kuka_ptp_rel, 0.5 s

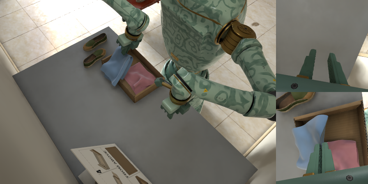R joints 120 23 -100 126 -127 114 -28, 413 -101 131, 19 -22 -96, -98 -4 -18, 3. L joints 117 63 -92 117 141 -119 5, 461 292 174, -1 0 -100, -100 0 1, 25. Torso joints 211. Base. Camera 801 499 926, -33 -41 -85, -80 60 2

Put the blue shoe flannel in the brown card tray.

R: PTP_REL {A1 -2.55, A2 -1.15, A3 -1.53, A4 4.68, A5 -3.48, A6 -0.55, A7 6.23}
R: GRIP(4.5)
